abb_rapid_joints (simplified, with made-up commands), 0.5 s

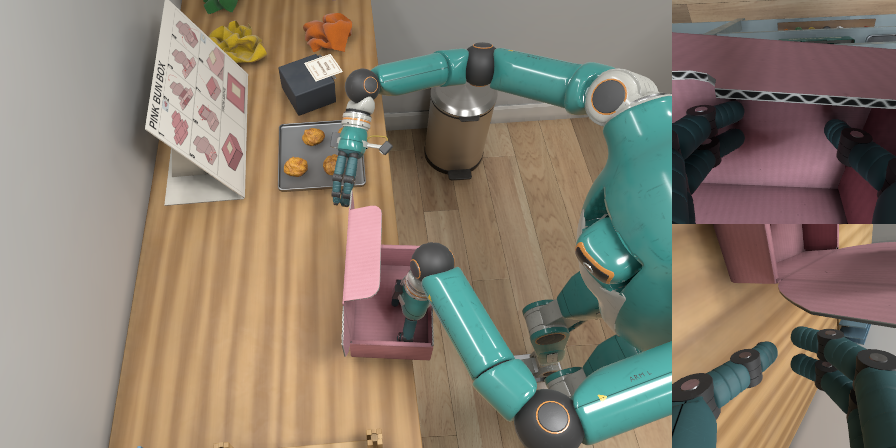R joints 54 63 -21 85 111 -65 -51, 589 -230 129, 31 77 -55, 21 51 83, 9, tips 0 -14 146, 12 13 146, -12 12 146. L joints 93 35 -71 93 72 -85 -24, 512 11 22, 18 -3 -98, 19 98 1, 59, tips 0 39 146, 12 -37 146, -12 -38 147. Torso joints 447. Base. Camera 653 468 1115, -3 -54 -84, -99 15 -5
T_ROB_R: MoveAbsJ [54.5,63.3,-20.8,85.1,111.1,-65.4,-51.0], v10, fine, tool0;
T_ROB_R: g_MoveTo 9.2;
T_ROB_R: Set_thumb [0.0,-13.6,145.5];
T_ROB_R: Set_index [11.5,13.2,146.3];
T_ROB_R: Set_middle [-11.5,12.3,146.5];
T_ROB_L: MoveAbsJ [93.1,35.4,-70.6,92.8,72.3,-85.5,-24.5], v10, fine, tool0;
T_ROB_L: g_MoveTo 59.3;
T_ROB_L: Set_thumb [0.0,39.1,145.6];
T_ROB_L: Set_index [11.5,-36.9,146.1];
T_ROB_L: Set_middle [-11.5,-37.7,146.6];
Set_torso [446.5];
Set_base [0.0,0.0,0.0];

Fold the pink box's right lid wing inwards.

T_ROB_R: MoveAbsJ [52.8,64.3,-23.0,95.6,107.2,-58.8,-42.5], v100, fine, tool0;
T_ROB_R: g_MoveTo 10.5;
T_ROB_R: Set_thumb [0.0,-14.2,146.1];
T_ROB_R: Set_index [11.5,13.4,146.7];
T_ROB_R: Set_middle [-11.5,13.5,147.0];
T_ROB_L: MoveAbsJ [93.0,34.5,-71.9,92.4,71.0,-85.6,-23.9], v30, fine, tool0;
T_ROB_L: g_MoveTo 77.2;
T_ROB_L: Set_thumb [0.0,42.3,145.3];
T_ROB_L: Set_index [11.5,-66.9,145.1];
T_ROB_L: Set_middle [-11.5,-38.1,146.6];
Set_torso [445.0];
